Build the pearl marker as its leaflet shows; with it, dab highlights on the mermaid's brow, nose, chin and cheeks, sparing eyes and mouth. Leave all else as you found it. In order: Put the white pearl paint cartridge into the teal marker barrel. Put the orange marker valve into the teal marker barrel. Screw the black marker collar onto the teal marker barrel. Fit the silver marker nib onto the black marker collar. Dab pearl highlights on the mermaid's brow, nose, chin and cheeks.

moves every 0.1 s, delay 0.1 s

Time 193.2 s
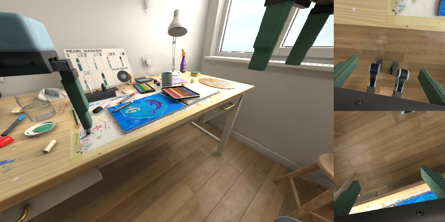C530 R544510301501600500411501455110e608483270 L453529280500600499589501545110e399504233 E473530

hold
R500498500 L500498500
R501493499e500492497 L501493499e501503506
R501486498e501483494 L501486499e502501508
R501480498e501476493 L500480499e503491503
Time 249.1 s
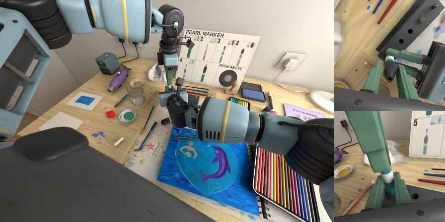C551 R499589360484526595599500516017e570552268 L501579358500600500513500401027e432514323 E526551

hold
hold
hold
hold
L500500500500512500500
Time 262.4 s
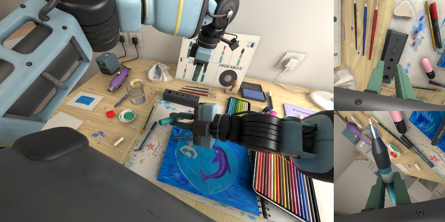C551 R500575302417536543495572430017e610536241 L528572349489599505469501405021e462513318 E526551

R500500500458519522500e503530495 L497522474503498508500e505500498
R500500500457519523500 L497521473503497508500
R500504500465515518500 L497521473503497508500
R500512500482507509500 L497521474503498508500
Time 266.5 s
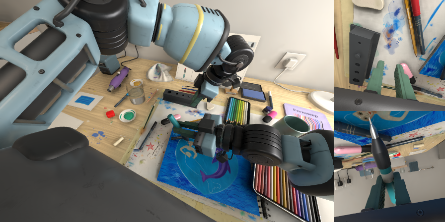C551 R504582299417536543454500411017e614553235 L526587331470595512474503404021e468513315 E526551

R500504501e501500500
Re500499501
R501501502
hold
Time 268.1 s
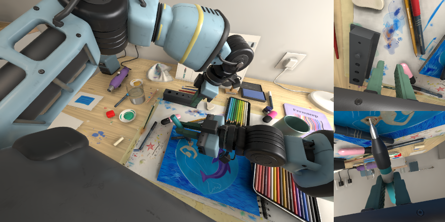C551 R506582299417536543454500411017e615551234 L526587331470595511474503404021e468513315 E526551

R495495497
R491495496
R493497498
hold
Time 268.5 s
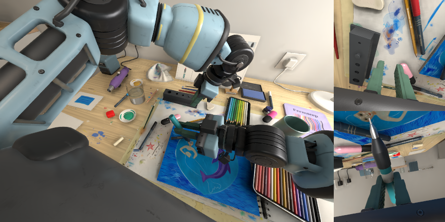C551 R504581298417536543454500411017e615552234 L526587331470595511474503404021e468513315 E526551

hold
hold
R500502499
R500504499
R500505499
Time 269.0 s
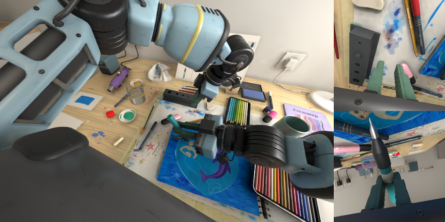C551 R504581298417536543454500411017e615554234 L526587331470595511474503404021e468513315 E526551

R500505500
R501503500
R502502500
R502501500
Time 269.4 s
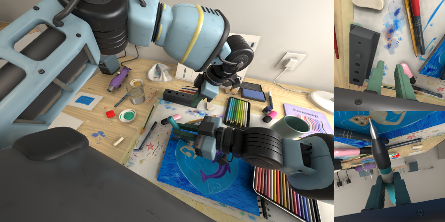C551 R504582297417536543454500411017e615554234 L526587331470595512474503404021e468513315 E526551

R502501500
R502498499
R501494500
R498490501
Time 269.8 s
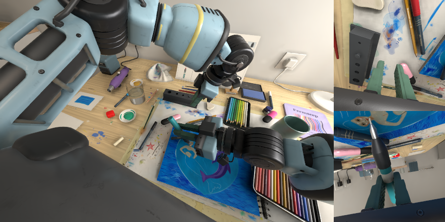C551 R504582297417536543454500411017e615553233 L526587331470595511474503404021e468513315 E526551

R496489501
R497493500
hold
hold
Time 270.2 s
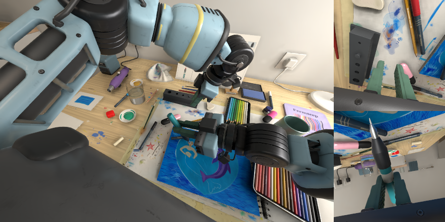C551 R503578297417536543454500411017e615552234 L526587331470595511474503404021e468513315 E526551

hold
R500492500 L510488515
R500485501503498499500 L518477529500500499500
R501488501518492491500 L521477529499501496500
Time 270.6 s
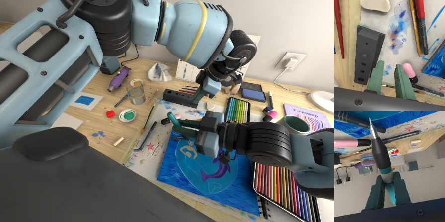C551 R503575298417536543455502411017e615550235 L530582337470595511474503404021e471514314 E526551

R500497500534485482500e500475503 L518483522497503492500
R500500500542482478500 L516488515496504488500
R500500500543481477500 L514492510495504486500
R500500500542481477500 L513494508494504485500
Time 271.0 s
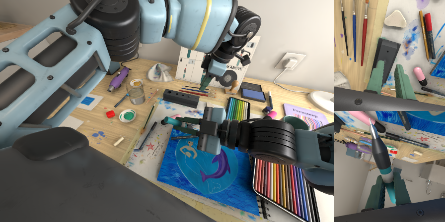C551 R503575298417536543480554418017e615542236 L536577344483598507470502405021e473516314 E526551

R500499500543481477500 L513493507494504485500
R500500500543481478500 L508496504496503491500
R500500500543481478500 L503499501499501497500
R501500500542482478500
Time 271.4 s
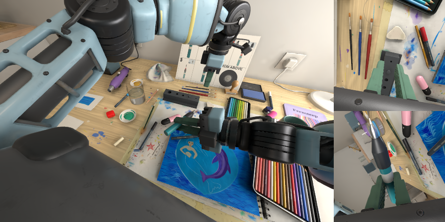C551 R503575298417536543523592469017e613533237 L541575346500600500466500406021e469518316 E526551

R500500500542482477500
R499499500543481477500
R500499500543481478500
R501500500542481478500
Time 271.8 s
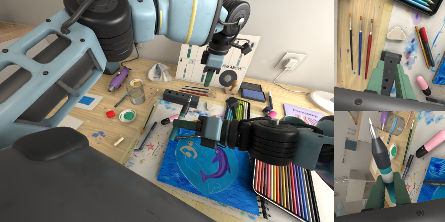C551 R503574298417536543553576538017e612529238 L540575346500600500466500406021e468518316 E526551

R501500500542481478500
R500500501543481478500
R499500504540484479500
R498500518525497487500
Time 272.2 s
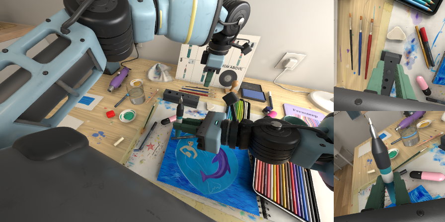C551 R503575298417536543549509587017e611527238 L540575346500600500466500406021e468517316 E526551

R496500535510511496500
R496500543503518501500e485511520
R496499544501519502500e483512521
R497499543501519502500
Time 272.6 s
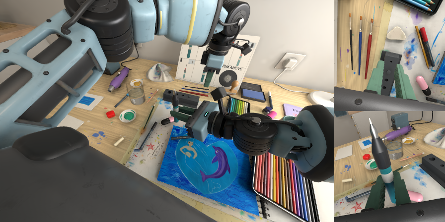C551 R502575315429533563566499575017e605531247 L540575346500600500466500406021e468518316 E526551

R497500543502520501500
R497499543502520501500
R497500542501519502500
R498500543502519502500
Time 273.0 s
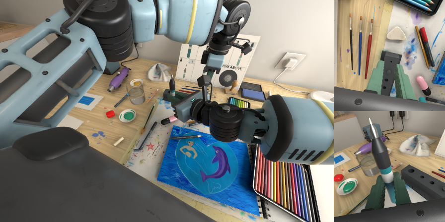C551 R500574334449531581585499553017e594535257 L540575346500600500466500406021e468517316 E526551

R498500542502519502500
R497499541502519502500
R498500540502519502500
R499505535501517501500
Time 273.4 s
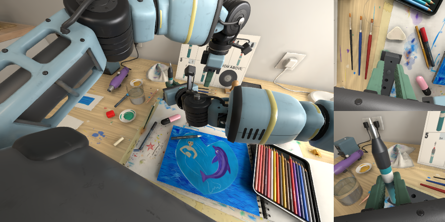C551 R499574350470527591595499531017e583538263 L540575346500600500466500406021e468517316 E526551

R499509527501513501500
R499512515501507501500
R500513505
R500509500
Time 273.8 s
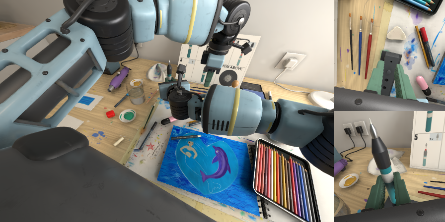C551 R499578360484526595599500516017e571543268 L540575346500600500466500406021e468517316 E526551

hold
hold
hold
R500507500
R500513500
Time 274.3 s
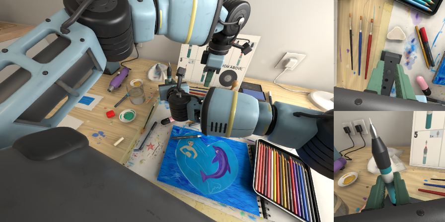C551 R499580360484526595599500516017e571546268 L540575346500600500466500406021e468517316 E526551

R500511500
hold
hold
hold
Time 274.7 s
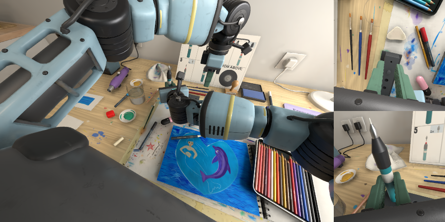C551 R499584360484526595599500516017e570548268 L540575346500600500466500406021e468517316 E526551

R500509500
R500516500
R500515500
R501507500500500500520
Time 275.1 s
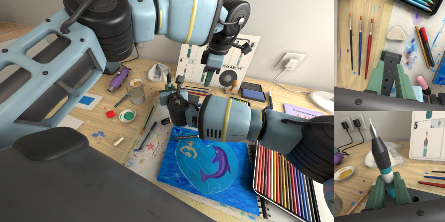C551 R499588360484526595599500516017e570551268 L540575346500600500466500406021e468517316 E526551

R500503500
hold
R500500500
R501499497
